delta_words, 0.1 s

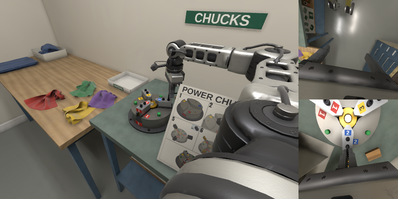R 103 356 539, -1 100 0, -12 0 99, 5. L -366 51 -45, 0 100 0, -61 0 -80, 110. Base. Head -53 36. Camera 1358, 0 58 81, 100 0 0

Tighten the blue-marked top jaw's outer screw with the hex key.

R down 2 near 3 cw 13 tipright 1 close 5 L right 0 B500500500 E500500
